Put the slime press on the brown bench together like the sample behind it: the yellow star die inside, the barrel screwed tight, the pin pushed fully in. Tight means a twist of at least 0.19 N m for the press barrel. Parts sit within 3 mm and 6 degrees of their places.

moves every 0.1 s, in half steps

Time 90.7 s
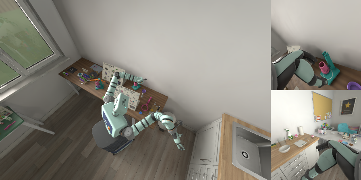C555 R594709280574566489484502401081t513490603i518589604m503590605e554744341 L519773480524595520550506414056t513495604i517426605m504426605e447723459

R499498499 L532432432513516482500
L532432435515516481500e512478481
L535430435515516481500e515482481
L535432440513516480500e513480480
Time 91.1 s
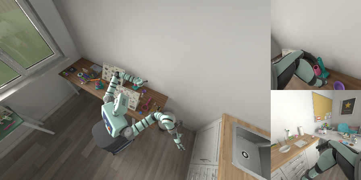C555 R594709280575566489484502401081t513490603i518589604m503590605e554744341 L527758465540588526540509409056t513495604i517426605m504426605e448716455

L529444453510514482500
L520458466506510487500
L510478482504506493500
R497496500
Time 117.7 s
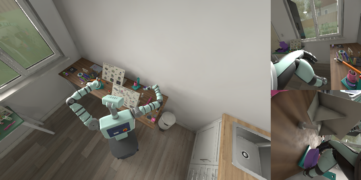C555 R545818484471567568408500461060t514503605i517573605m503578605e578773395 L367748444485582556599511509056t513495604i517426605m504426605e353713363

hold
hold
hold
hold
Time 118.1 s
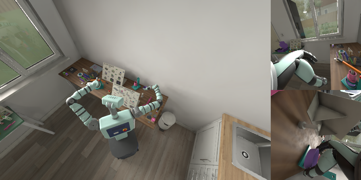C555 R544818484471567568408500461060t513503605i517573605m503578605e578773395 L366749444486582556599511509056t513495604i517426605m504426605e353714363

hold
hold
hold
B500500500
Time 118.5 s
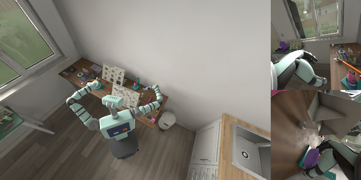C555 R545818484471567568408500461060t513503605i517573605m503578605e578773395 L367749444486582556599511509056t513495604i517426605m504426605e353714363

hold
hold
hold
hold
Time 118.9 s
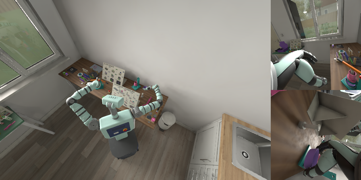C555 R545819484471567568408500461060t513503605i517573605m503578605e578773395 L367749444486582556599511509056t513495604i517426605m504426605e353714363

hold
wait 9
B498503500
B491511500
B480524500
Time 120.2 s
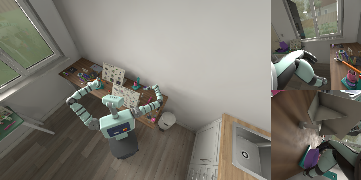C555 R545820484471568568408499461060t513503605i517573605m503578605e578773393 L367749445485582555599512509056t513495604i517426605m504426605e352713361

B471536501
B467541501
B468539500
B473533500
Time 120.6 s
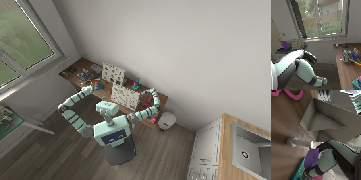C555 R533817464472567569408501461060t513503605i517573605m503578605e568772375 L355748423486581557599511509056t513495604i517426605m504426605e341713342

B483521500
B492506500
B490493500
B480482499
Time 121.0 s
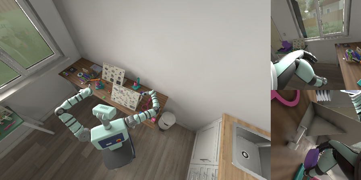C555 R531819459472568568408500461060t513503605i517573605m503578605e566773369 L353750420486582555599511509056t513495604i517426605m504426605e341714337

Rt499510500m501497500 B470474498
B466472498
B470475498
B479482499
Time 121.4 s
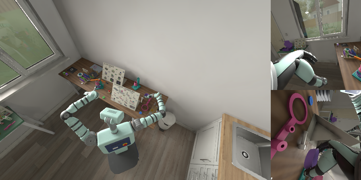C555 R550818448471567569408500462060t512503604i518573605m504578605e582772359 L373747408485581557599512509056t513495604i517426605m504426605e356713328

B492491500
B506491500
B518481500
B526470500
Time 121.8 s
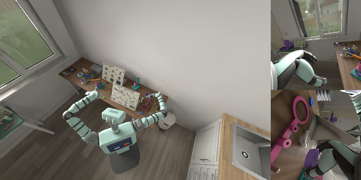C555 R552817451472567569408501462060t512503604i518573605m504578605e587773363 L373749412487582556599510509056t513495604i517426605m504426605e361714332

B530463500
B532461501
Rt501510501 B529465501
B522474500
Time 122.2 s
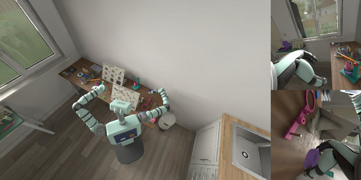C555 R565820472471568568408499461060t512503605i518573605m504578605e597773381 L388749433485582555599512509056t513495604i517426605m504426605e372713349

B512487500
hold
hold
hold
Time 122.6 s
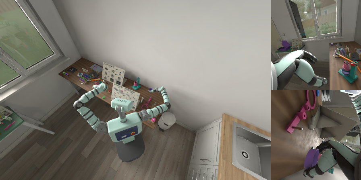C555 R566818474472567568408500461060t513502605i518573605m504578605e600772384 L387748434486582556599511509056t513495604i517426605m504426605e373713352

Rt502511500m500497500
hold
hold
hold
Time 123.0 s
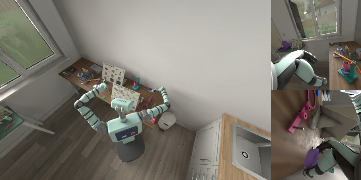C555 R566819475471568568408500461060t514503605i518573606m504578605e599773385 L389749436486582556599511509056t513495604i517426605m504426605e374713353

hold
hold
R496494499499500499500
R475476504490504493500
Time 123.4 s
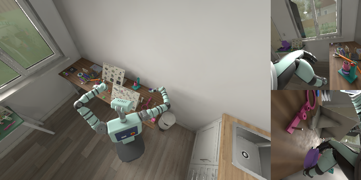C555 R566819475472568568408500461060t514503605i518573606m504578605e599772385 L388749435486582556599511509056t513495604i517426605m504426605e374713353

R452456508482510487500
R441440509478514483500
R438436509476516479500
R435458509479518478500
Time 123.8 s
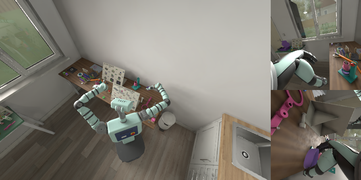C555 R554808477488581558405507470060t514503605i518573606m504578605e596759391 L388749435486582556599511509056t513495604i517426605m504426605e374713353

R428488508483522480500t499510500
R417518508489526479500
R406538509498528482500
R400546506508528488500
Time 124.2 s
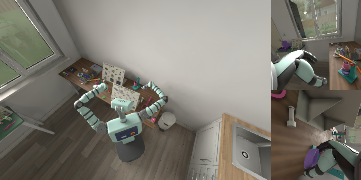C555 R538812480512586550403521488060t513503605i518573606m504578605e590763400 L388749436486582556599511509056t513495604i517426605m504426605e374713353

R401548505517526496500
R408546503522520506500
R414542503525512517500
R419542503527508524500
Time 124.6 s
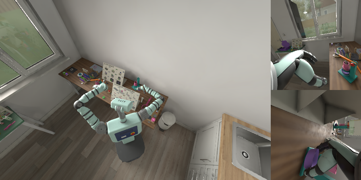C555 R517823482518578560402518506060t513503605i518573606m504578605e585774406 L388749435486582556599511509056t513495604i517426605m504426605e374713353

R426542501527506524500
R438536500524506521500
R453528498518504519500
R476514497509502511500
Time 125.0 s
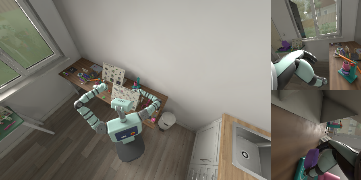C555 R504830484509569572401501512060t513503605i518573606m504578605e580790406 L388749435486582556599511509056t513495604i517426605m504426605e374713353

R500496497500500500500
hold
hold
Rt502510501
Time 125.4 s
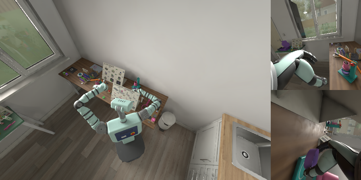C555 R504829484509569572401501512060t513503605i518573606m504578605e580790406 L388749435486582556599511509056t513495604i517426605m504426605e374713353

hold
R500496497500500500500
Re497496506
hold
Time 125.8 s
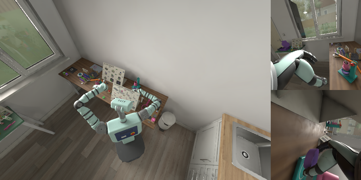C555 R504829484509569572401501512060t514503605i518573606m504578605e580790406 L388749435486582556599511509056t513495604i517426605m504426605e374714353

Rt500510500e497486506
hold
hold
hold
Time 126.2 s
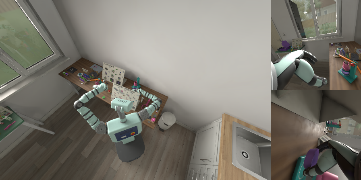C555 R504829484509569572401501512060t514503605i518573606m504578605e580788407 L388749435486582556599511509056t513495604i517426605m504426605e374713353

hold
hold
R500498497 L500500497
R500500497e493500499 Le500498506
Rt499510500e490494496 Le500490506
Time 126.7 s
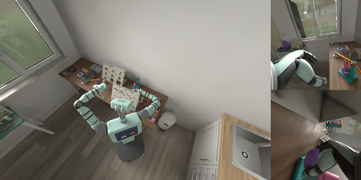C555 R504829484509569572401501512060t514503605i518573606m504578605e580788406 L388749436486582556599511509056t513495604i517426605m504426605e374713353

Re487490494 L498498496e502484504
Re484490494 Le502484507
Re483486492 Le502484507
Re481484491 Le502482507
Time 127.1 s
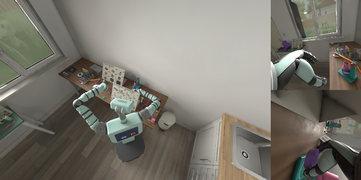C555 R504829484509569572401501512060t513503605i518573606m504578605e578784404 L388749435486582556599511509056t513495604i517426605m504426605e374708353

Re481484491 L499500499e503482506
R500498497e483484492 Le503484506
R500496497e486486495 L498498496e503486506
Re487488496 L498496496e503490503
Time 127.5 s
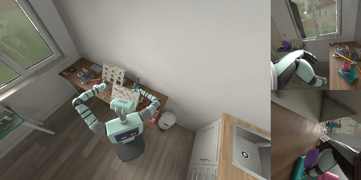C555 R504829484509569572401501512060t513503605i518573606m504578605e575781402 L388749435486582556599511509056t513495604i517426605m504426605e375704354

R498496496 L500496497e502496504
hold
hold
hold
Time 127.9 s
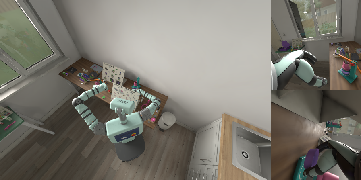C555 R504829484509569572401501512060t513503605i518573606m504578605e574780402 L388749435486582556599511509056t513495604i517426605m504426605e375703354

hold
hold
R496504513501500501500 L498496496
R493516529502500504500
R495518538
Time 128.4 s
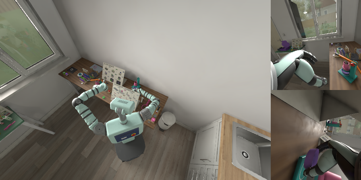C555 R503831487508569572401500512060t513503605i518573606m504578605e571781403 L388749435486582556599511509056t513495604i517426605m504426605e375703354

R499512545
R502504545
R505500542
R506498541e461468535
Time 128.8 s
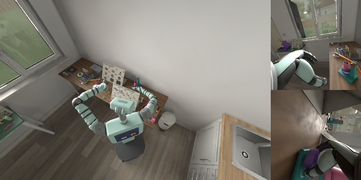C555 R504834498508569572401499512060t513503605i518573606m504578605e564777410 L388749435486582556599511509056t513495604i517426605m504426605e375703354

R505496539
R503500527
R499504510t501508500i500494500
R499502499t500503500i500498500m500499500
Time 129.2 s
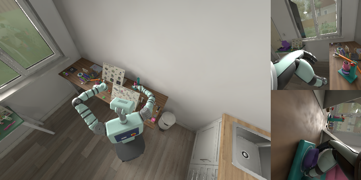C555 R504836505508569572401499512060t513503605i518573606m504578605e558775413 L388749435486582556599511509056t513495604i517426605m504426605e375703354

Rt500499500i500501500m500501500
Rt500499500i500502500m500502500
Rt500498500i500502500m500502500
Rt500498500i500502500m500503500
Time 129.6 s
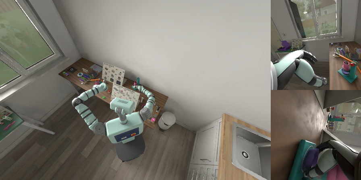C555 R505836505508569572401499512065t513500605i518575606m504580605e558776413 L388749435486582556599511509056t513495604i517426605m504426605e375703354

Rt500494500i500507500m500506500
Rt500492499i500509500m500509500
Rt500493499m500506500
Ri500505499
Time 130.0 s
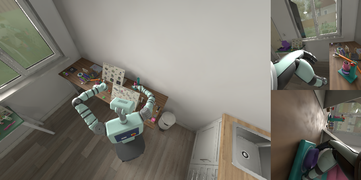C555 R505836505508569572401499512081t513492604i518585605m504588606e558776413 L388749435486582556599511509056t513495604i517426605m504426605e375703354

Ri500503500
hold
Ri500501500
hold
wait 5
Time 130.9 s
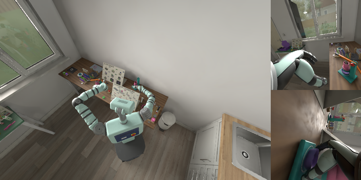C555 R505836505508569572401499512081t513491604i518587605m504588606e558776413 L388749435486582556599511509056t513495604i517426605m504426605e375703354

R497494494
hold
hold
hold
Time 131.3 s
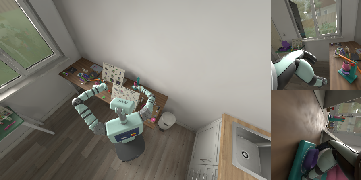C555 R504836505508569572401499512081t513491604i518587605m504588606e558775413 L388749435486582556599511509056t513495604i517426605m504426605e375703354

R497492473
R495488452e538490488
R493482442e543514474
R494476438
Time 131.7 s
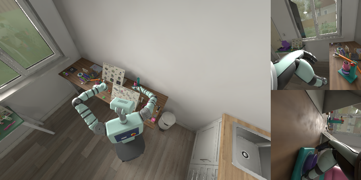C555 R503834497508569572401499512081t513491604i518587605m504588606e565775410 L388749435486582556599511509056t513495604i517426605m504426605e375703354

R504460442499498501500
R514442448497498503500
R526428462493496505500
R538414475490492508500e550406499
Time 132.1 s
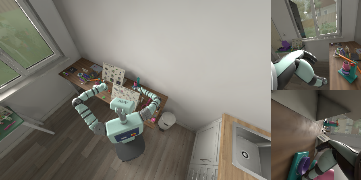C555 R507823486506571571401497511081t513491604i518587605m504588606e577771404 L388749435486582556599511509056t513495604i517426605m504426605e375703354

R535406483489492509500
R525400485489494509500
R510396482489494506500
R499396480489494506500
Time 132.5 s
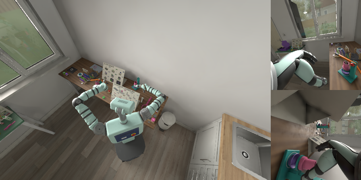C555 R512802482498576565401492506081t513491604i518587605m504588606e585752402 L388749435486582556599511509056t513495604i517426605m504426605e375703354

R493396478490494508500
R489398476490494508500
R487402469492494506500
R487408464493496505500
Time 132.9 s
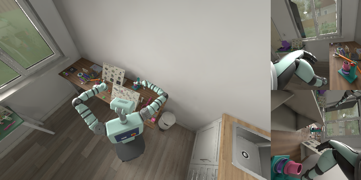C555 R510781477492580559401488503081t513491604i518587605m504588606e587742400 L388749435486582556599511509056t513495604i517426605m504426605e375703354

R491426465493496505500
R494446471
R496470483
hold
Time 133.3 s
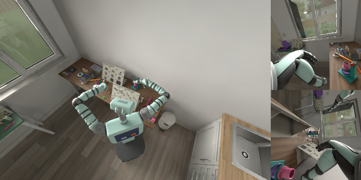C555 R509769471489582557401486502081t513491604i518587605m504588606e589737397 L388749435486582556599511509056t513495604i517426605m504426605e375703354

hold
hold
hold
hold
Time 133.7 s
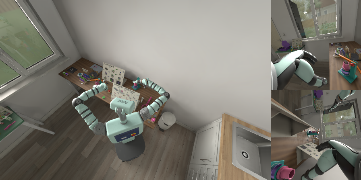C555 R509769471489582557401486502081t513491604i518587605m504588606e589737397 L388749435486582556599511509056t513495604i517426605m504426605e375703354

B499499497
B496497488
R501496496 B491493476
B486490464
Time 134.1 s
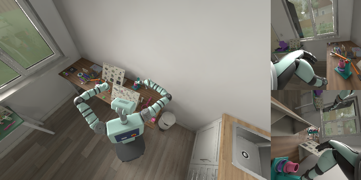C555 R519769468492582557401486507081t513491604i518587605m504588606e595736391 L397749439489582556599511504056t513495604i517426605m504426605e379703357

B482487453
B479484443
B476482436
B474481430
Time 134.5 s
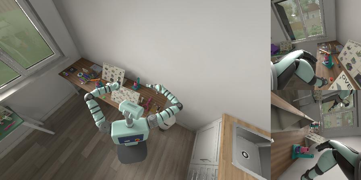C555 R558769451503582558404486525081t513491604i518587605m504588606e616736365 L433749445499582558598511485056t513495604i517426605m504426605e397703367

B473480426
B472480426
B472480427
R496496496500500500500 B474481430
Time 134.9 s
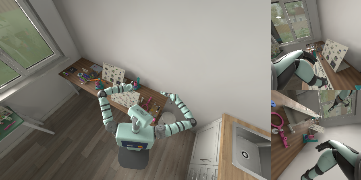C555 R600769421515582556412485546081t513491604i518587605m504588606e637736324 L477748443512582556592511464056t513495604i517426605m504426605e425703376

B476483436
B479485444
B483487454
B487490465
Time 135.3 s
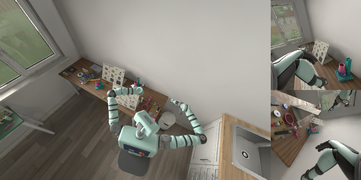C555 R625769394524582552421485559081t513491604i518587605m504588606e647737291 L507748436521582554585511449056t513495604i517426605m504426605e446703378

B492493477
B496497489
B498497493
B499493485
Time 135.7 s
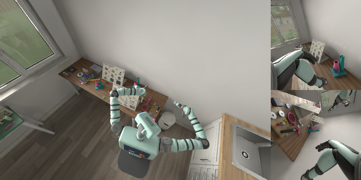C555 R631769388526582551423486563081t513491604i518587605m504588606e649737281 L514749435524582552583511446056t513495604i517426605m504426605e453703379

B498488473
B495483461
B493478451
B492474441
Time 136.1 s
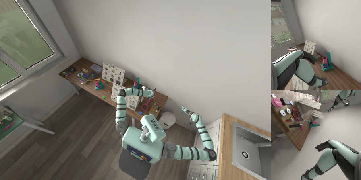C555 R652769366533582547432486572081t513491604i518587605m504588606e654736260 L542749427530582549575511435056t513495604i517426605m504426605e471703380

B492472434
B491470429
R497496500 B490468426
B490467425
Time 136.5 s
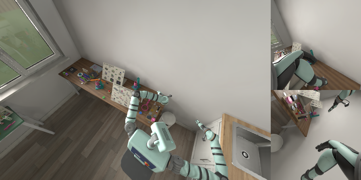C555 R680769324542582539450486585081t513491604i518587605m504588606e658737222 L586749408540582541559511420056t513495604i517426605m504426605e505703378

B490469427
B490470431
B491472437
B493476446
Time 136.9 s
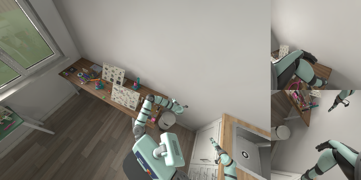C555 R696769279549582529468485594081t513491604i518587605m504588606e654736183 L622748381548582532541511410056t513495604i517426605m504426605e538703368

B494481456
B496485466
B498490478
B499496490
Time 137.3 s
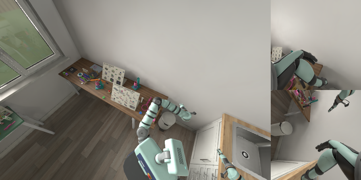C555 R701769260552582525477485596081t513491604i518587605m504588606e649737165 L636749367550582528533511406056t513495604i517426605m504426605e553703361

hold
hold
hold
hold
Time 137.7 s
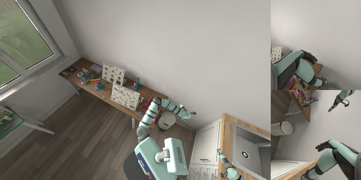C555 R700769260552582524477486596081t513491604i518587605m504588606e649737164 L636749368551582527533511406056t513495604i517426605m504426605e554703361

hold
hold
hold
hold
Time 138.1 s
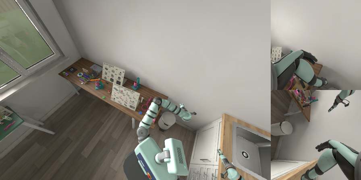C555 R701769260552582525477486596081t513491604i518587605m504588606e649737164 L636749368551582528533511406056t513495604i517426605m504426605e554703361

hold
L499498499499500499500
L503502494496502496500
L507508493493504493500
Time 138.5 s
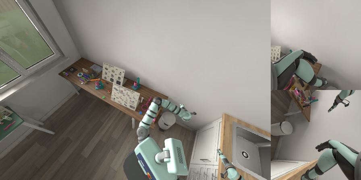C555 R700769260552582525477485596081t513491604i518587605m504588606e649737164 L637749367552581525532508406056t513495604i517426605m504426605e554703361

L510510492488506492500e502508504
L514512488484506488500e502508504
L516516482481506485500e503516508
L521518476476508481500e499520513
